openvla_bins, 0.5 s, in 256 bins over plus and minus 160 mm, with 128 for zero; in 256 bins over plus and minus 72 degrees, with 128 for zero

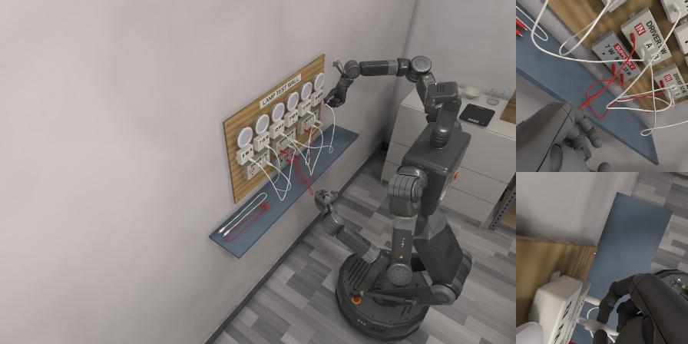R 340 -340 1779, -75 65 13, 41 30 86, 0, tips 18 35 107, 22 56 108, 6 45 63, -10 44 56, -22 42 51. L 326 84 1566, 57 -53 62, 77 9 -63, 9, tips 18 -30 106, 17 -65 108, 6 -43 74, -10 -40 66, -21 -39 60. Base. Camera 2149, -5 -73 -68

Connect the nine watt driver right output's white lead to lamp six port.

125 129 130 127 130 129 1 129 128 128 128 128 128 128 128 128 128 128 128 128 128 128 128 128 128 128 128 128 25 128 128 128 128 128 128 128 128 128 128 128 128 128 128 128 128 128 128
